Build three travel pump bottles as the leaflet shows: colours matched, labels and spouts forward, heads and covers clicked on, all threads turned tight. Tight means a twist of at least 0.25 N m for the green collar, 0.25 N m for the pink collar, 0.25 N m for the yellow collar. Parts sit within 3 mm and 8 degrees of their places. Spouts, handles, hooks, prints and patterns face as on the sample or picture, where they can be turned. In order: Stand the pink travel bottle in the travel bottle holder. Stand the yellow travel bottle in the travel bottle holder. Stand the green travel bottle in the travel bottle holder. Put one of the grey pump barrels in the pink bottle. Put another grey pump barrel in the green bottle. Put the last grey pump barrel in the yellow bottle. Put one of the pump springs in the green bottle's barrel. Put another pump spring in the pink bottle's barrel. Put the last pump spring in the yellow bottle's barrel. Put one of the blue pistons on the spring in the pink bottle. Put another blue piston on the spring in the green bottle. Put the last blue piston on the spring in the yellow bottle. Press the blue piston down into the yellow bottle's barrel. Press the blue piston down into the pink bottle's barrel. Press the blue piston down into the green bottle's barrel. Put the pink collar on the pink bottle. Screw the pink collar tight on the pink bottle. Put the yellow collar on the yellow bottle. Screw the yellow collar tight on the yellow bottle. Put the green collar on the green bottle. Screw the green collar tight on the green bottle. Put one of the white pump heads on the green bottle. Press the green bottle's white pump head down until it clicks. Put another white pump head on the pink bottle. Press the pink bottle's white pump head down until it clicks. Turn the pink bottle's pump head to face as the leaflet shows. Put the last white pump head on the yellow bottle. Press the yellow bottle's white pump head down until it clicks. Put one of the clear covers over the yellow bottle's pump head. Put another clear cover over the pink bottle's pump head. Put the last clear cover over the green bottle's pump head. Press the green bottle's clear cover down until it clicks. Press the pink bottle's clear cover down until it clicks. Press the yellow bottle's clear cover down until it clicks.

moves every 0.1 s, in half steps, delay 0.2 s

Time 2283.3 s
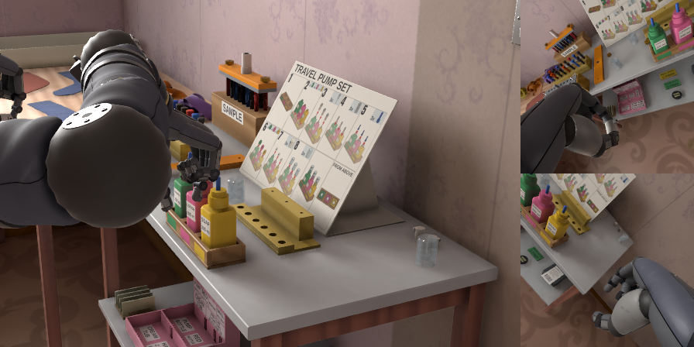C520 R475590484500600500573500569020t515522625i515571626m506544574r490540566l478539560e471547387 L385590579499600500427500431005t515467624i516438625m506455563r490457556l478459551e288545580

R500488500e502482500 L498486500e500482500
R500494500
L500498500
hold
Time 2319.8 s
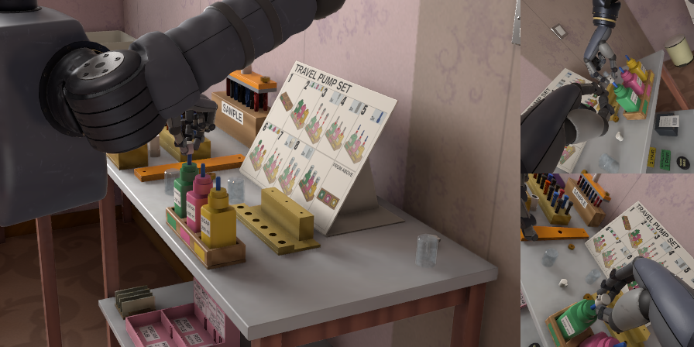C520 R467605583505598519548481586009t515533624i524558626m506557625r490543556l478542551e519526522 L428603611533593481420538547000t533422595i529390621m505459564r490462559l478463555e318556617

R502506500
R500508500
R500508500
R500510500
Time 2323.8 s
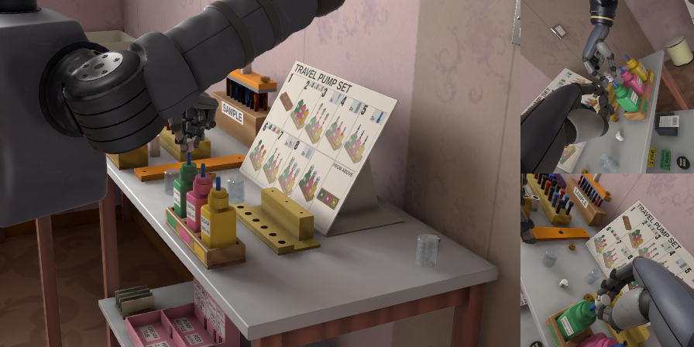C520 R467604584499599517549485586010t515532625i524558625m506557624r490543556l478542551e520526519 L428603611533593481420538547000t533422595i529390621m505459564r490462559l478463555e318557617

R509506496511500536500
R507506496511502534500
R506506499508502523500
R502504500504500509500
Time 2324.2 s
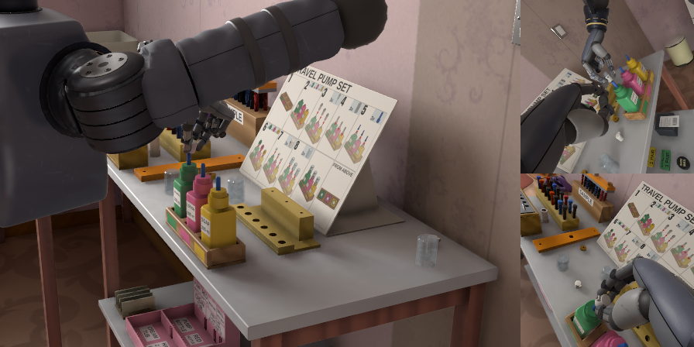C520 R469605584470593520551498586010t515532625i524558625m506557624r490543556l478542551e531535504 L428603611533593481420538547000t533422595i529390621m505459564r490462559l478463555e318557617

R498502500
R494500501500500502500
R496500501
hold
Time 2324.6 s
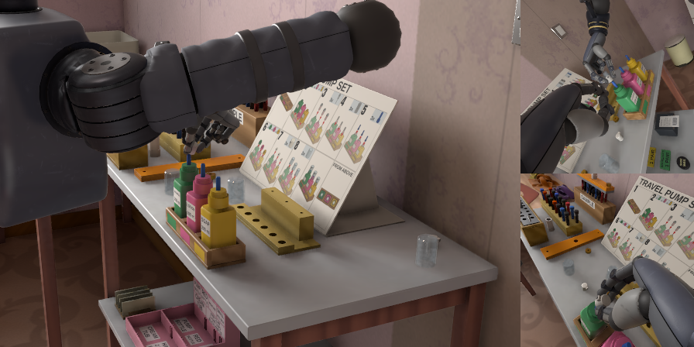C520 R469605584460589523551500586010t515532625i524558625m506557624r490543556l478542551e534540499 L428603611533593481420538547000t533422595i529390621m505459564r490462559l478463555e318557617

Rt501515495i499493498m499493498
hold
hold
hold
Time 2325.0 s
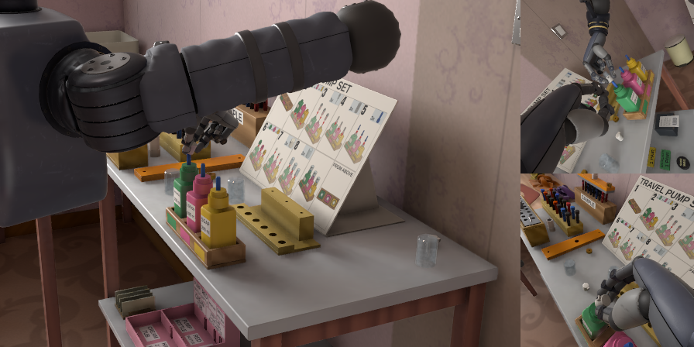C520 R469605584460589523551501586010t515532625i524558625m506556625r490543556l478542551e534541500 L428603611533593481420538547000t533422595i529390621m505459564r490462559l478463555e318557617

R500500500500500498500
R498500500498500492500
R494500501494500485500
R492500502492500477500
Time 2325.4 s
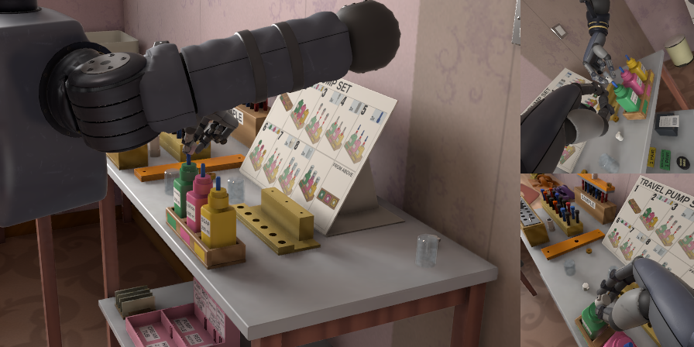C520 R469605584460589523551500586009t515533624i524558626m505556625r490543556l478542551e534540500 L428603611533593481420538547000t533422595i529390621m505459564r490462559l478463555e318557617

R492500502491498471500
R490498502490498468500e464450554
R490500502490498468500e457452558
R492502502491498471500
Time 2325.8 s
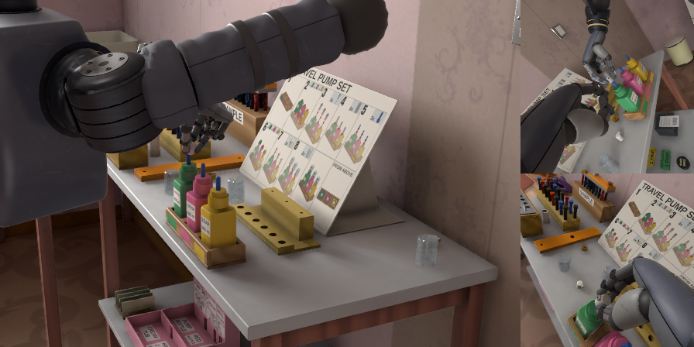C520 R468605584474595519551497586009t515533624i524558626m505556625r490543556l478542551e529535508 L428603611533593481420538547000t533422595i529390621m505459564r490462559l478463555e318557617

R492504502492498475500
R496506501494500483500
R498506500496500491500
R500506500
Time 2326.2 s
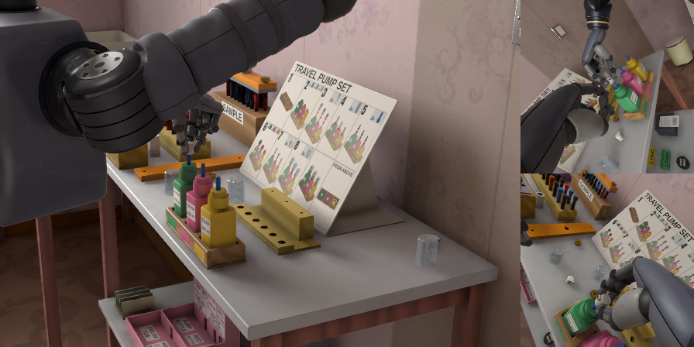C520 R467606584495599512548492587009t515533624i524558626m505557625r490543556l478542551e521526519 L428603611533593481420538547000t533422595i529390621m505459564r490462559l478463555e318556617

R500508500
hold
hold
R500506498503500495500 L520504491500502500500
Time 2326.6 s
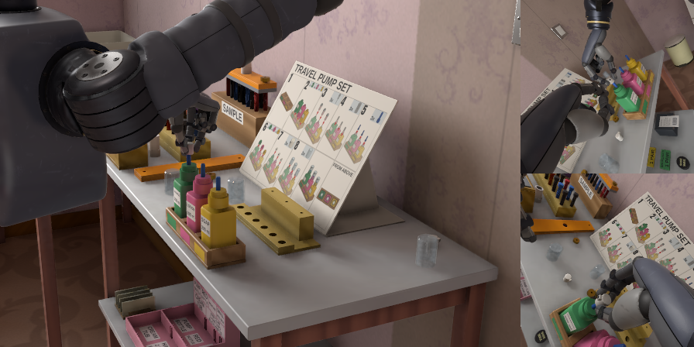C520 R467606584500599510548491587009t515533624i524558626m505557625r490543556l478542551e519525521 L428603611533593481420538547000t533422595i529390621m505459564r490462559l478463555e318556617

R498506499504500493500 L541506482
R500506500503500495500 L556508476499504502500
L561510470499504502500
R500506498 L564510469500504500500
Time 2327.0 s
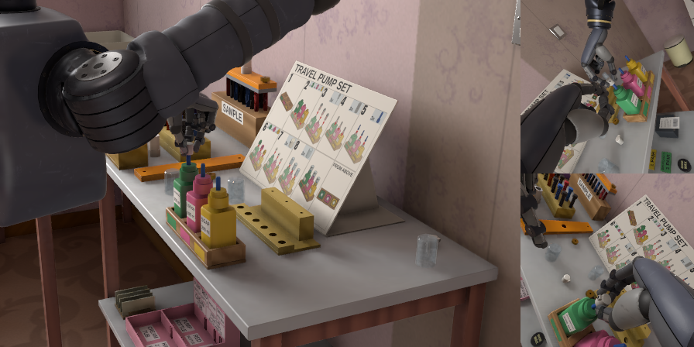C520 R467606584503599512548488587009t515533624i524558626m505557625r490543556l478542551e518525522 L432604609533593481421538548000t533422595i529390621m505460564r490462559l478463555e322558620

R500506498 L564508469500504500500
L557508471500504500500
L545508474
L536504479
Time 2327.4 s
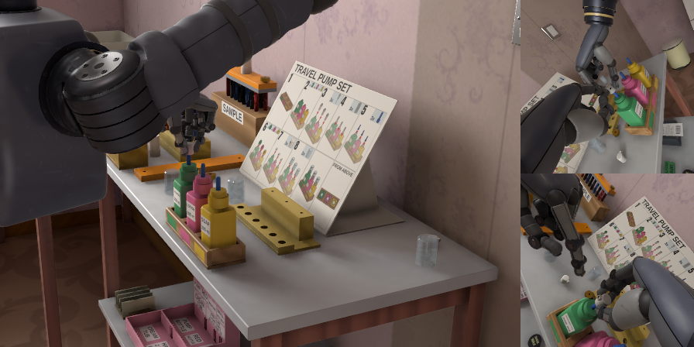C520 R467606584504599513547487587009t515533624i524558626m505557625r490543556l478542551e517525523 L447606601530593479422537551000t533422595i529390621m505460564r490462559l478463555e338563632

L529502482
L525504485
Rt501513496i498492497m500492496 L521504486e523500511
L512502491e514494507
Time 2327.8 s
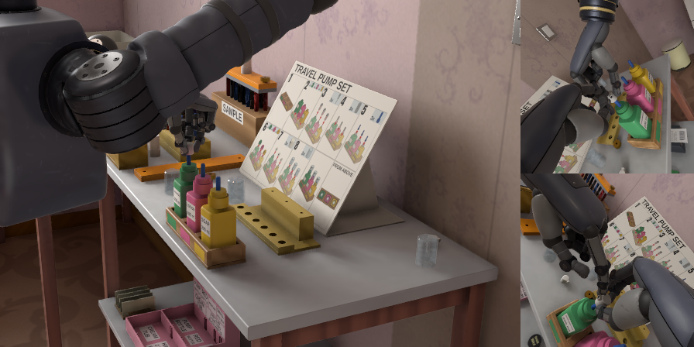C520 R467606584504599513547487587009t515533624i524558626m505557625r490543556l478542551e517525523 L454607597530593479423537551000t533422595i529390621m505460564r490462559l478463555e344564635

hold
L500500500
hold
hold
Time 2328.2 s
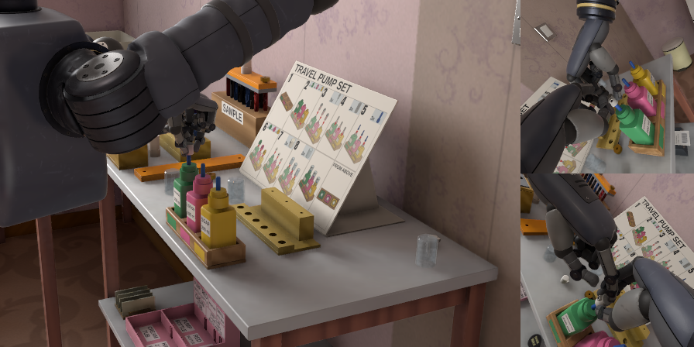C520 R467606584504599513547487587009t515533624i524557625m505556625r490543556l478542551e517525523 L456607595531593479423537551000t533422595i529390621m505460564r490462559l478463555e348564637

hold
L500504500
R500508498 L500508500
L500510502
R500510498 L500510502
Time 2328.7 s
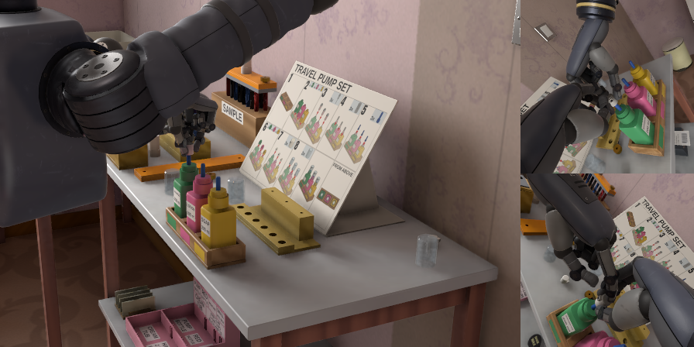C520 R467606584504599513547487587009t515533624i524557625m505556625r490543556l478542551e517525523 L456608595531593479423537551000t533422595i529390621m505460564r490462559l478463555e348564637

L500512500
L500512500
R500510500
hold
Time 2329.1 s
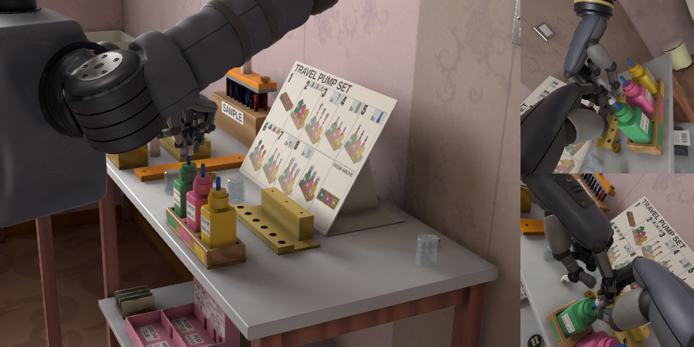C520 R467606584504599513548487587009t515532624i524557625m505556625r490543556l478542551e517525523 L456610595531593479423538551000t533422595i529387620m505460564r490462559l478463555e348565637

Li499504502
Li499505502
Li499506503
L499508502i499507503
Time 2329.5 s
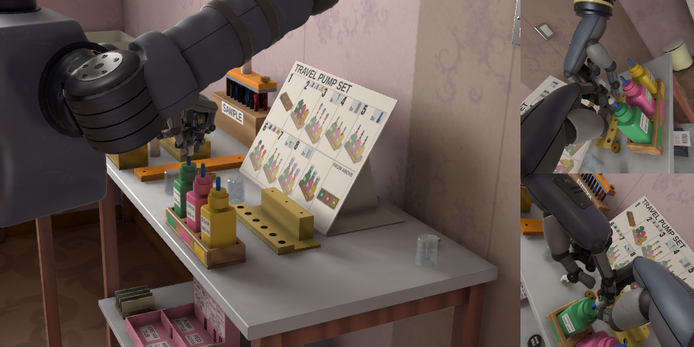C520 R467606584504599513548487587009t515532624i524557625m505556625r490543556l478542551e517525523 L456610595532592478423538551000t533422595i529387620m505460564r490462559l478463555e347565637

L497510503i499507503
L495510503
L495510503i499508503
L497510503i499509504
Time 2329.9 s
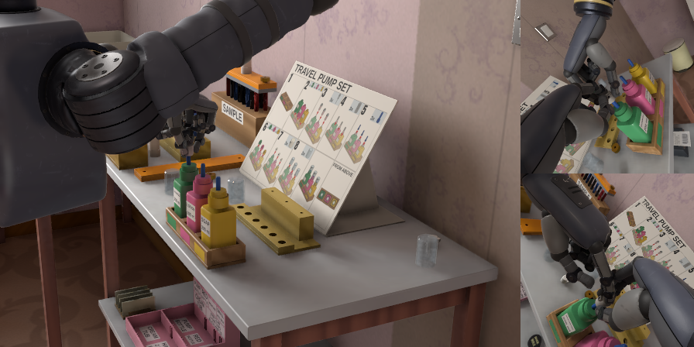C520 R467606584504599513547487587009t515532624i524557625m505556625r490543556l478542551e517525523 L456610596532592478423539551000t533422595i529386620m505460564r490462559l478463555e347565636

Li499510504
hold
Li500511504
Li500511504
L497512503i499512504
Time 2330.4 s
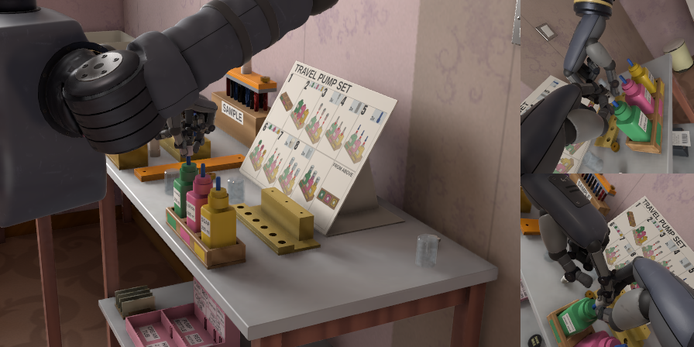C520 R467606584504599513547487587009t515532624i524557625m505556625r490543556l478542551e517525523 L455610596532592478423539551000t533422595i529385620m505460564r490462559l478463555e346565636

R502510500t500514496i499494498m500494498 L495516503i499513504
L495518503i499514505
R502512500 L497518505i499516505
L497516505i499517505
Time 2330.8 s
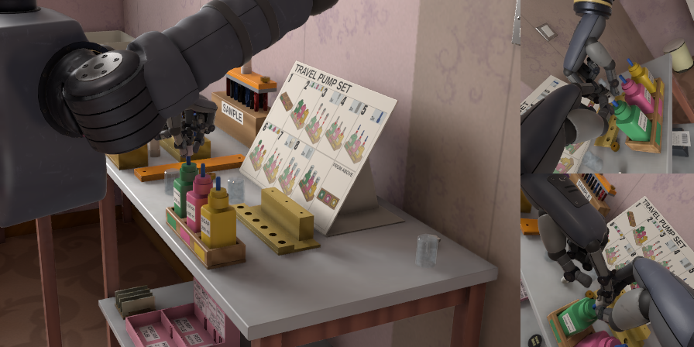C520 R467607584504599513547487587009t515532624i524557625m505556624r490543556l478542551e517525523 L455611596532592478423539551000t533422595i529385619m505460564r490462559l478463555e346565636

Li498518506
Li498518506
Ri498492497m500493497
L499516502i498519506
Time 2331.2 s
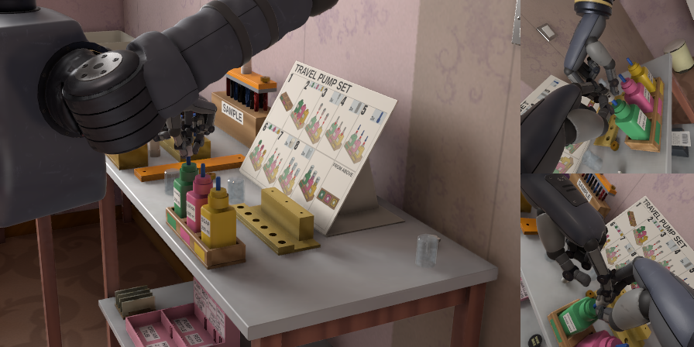C520 R467607584504599513547487587009t515533624i524558625m505556625r490543556l478542551e517526523 L455611596533592478423540550000t533422595i530385619m505460564r490462559l478463555e345566636

L500516502i498520506
L502518501
R504510499 L505518503i498521506
L505520503i497521506
Li497521506
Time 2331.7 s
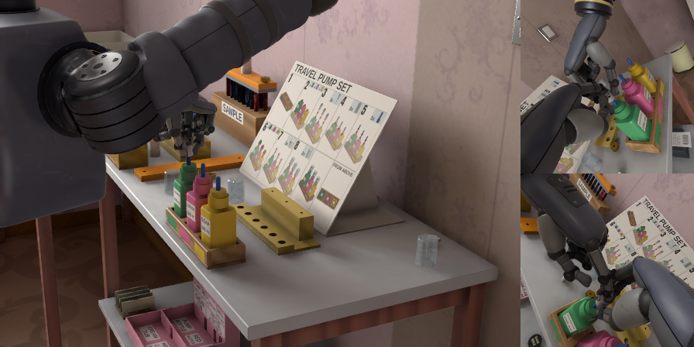C520 R467607584505599513547486587009t515533624i524557625m505556625r490543556l478542551e517526523 L455611596533591477424540550000t533422595i530386619m505460564r490462559l478463555e346566636

R502510500 Li496521506
Li496522506
hold
hold
L499522504i496522507
